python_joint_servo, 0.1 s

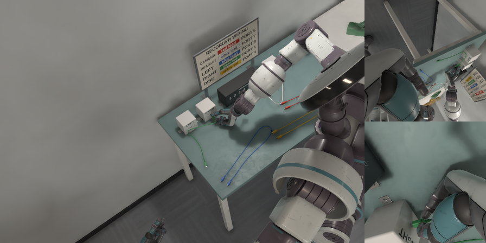R joints 75 55 -109 104 17 -36 -93, 672 -260 43, 95 18 -27, -28 7 -96, 2, tips 22 43 153, 24 76 154, 9 56 79. L joints 34 66 -46 71 152 -86 63, 538 433 215, -4 -91 41, -3 41 91, 11, tips 21 -36 153, 23 -80 155, 9 -54 93. Torso joints 552. Base. Camera -31 666 1560, 45 -43 -79, -83 -52 -19
right.servo_j([1.312, 0.955, -1.906, 1.813, 0.289, -0.630, -1.632])
right.gripper.move(0.002)
right.move_thumb(0.022, 0.043, 0.153)
right.move_index(0.024, 0.076, 0.154)
right.move_middle(0.009, 0.056, 0.079)
left.servo_j([0.599, 1.157, -0.806, 1.243, 2.653, -1.508, 1.092])
left.gripper.move(0.011)
left.move_thumb(0.021, -0.036, 0.153)
left.move_index(0.023, -0.080, 0.155)
left.move_middle(0.009, -0.054, 0.093)
torso.move(0.552)
base.move(0.000, 0.000, 0.000)

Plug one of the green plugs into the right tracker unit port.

right.servo_j([1.333, 0.957, -1.934, 1.819, 0.302, -0.612, -1.685])
right.gripper.move(0.005)
right.move_thumb(0.022, 0.040, 0.153)
right.move_index(0.024, 0.076, 0.155)
right.move_middle(0.009, 0.056, 0.085)
left.move_middle(0.009, -0.054, 0.092)
